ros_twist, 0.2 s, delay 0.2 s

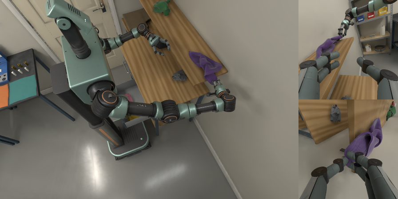R 720 -198 1184, 29 79 -55, 0 57 82, 0, tips 0 -7 146, 12 4 147, -12 3 147. L 523 150 1219, 37 -91 -17, -88 -29 -37, 36, tips 0 27 146, 12 -26 147, -12 -26 147. Base. Camera 183 -608 2148, 10 43 -90, 94 -35 -6

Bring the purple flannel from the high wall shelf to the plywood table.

right_twist: {linear: {x: 0.001, y: -0.005, z: 0.000}, angular: {x: 0.00, y: 0.00, z: 0.00}}
right_gripper: {position: 0.000}
right_thumb: {thumb_x: 0.000, thumb_y: 0.000, thumb_z: 0.000}
right_index: {index_x: 0.000, index_y: 0.000, index_z: 0.000}
right_middle: {middle_x: 0.000, middle_y: 0.000, middle_z: 0.000}
left_twist: {linear: {x: 0.000, y: 0.000, z: 0.000}, angular: {x: 0.00, y: 0.00, z: 0.00}}
left_gripper: {position: 0.037}
left_thumb: {thumb_x: 0.000, thumb_y: 0.000, thumb_z: 0.000}
left_index: {index_x: 0.000, index_y: 0.000, index_z: 0.000}
left_middle: {middle_x: 0.000, middle_y: 0.000, middle_z: 0.000}
cmd_vel: {linear: {x: 0.000, y: 0.000}, angular: {z: 0.00}}
